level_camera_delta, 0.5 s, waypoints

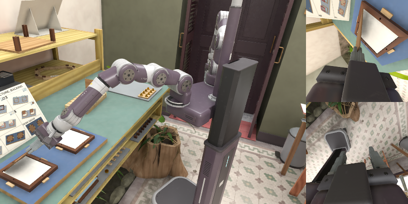R 456 614 1596, 0 100 1, 70 -1 71, 71. L -455 631 739, -74 65 -16, 67 70 -24, 2. Base. Camera 786, 3 46 89, 100 -6 0

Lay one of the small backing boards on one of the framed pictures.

R500500500 L498504501494500503498 B500500500
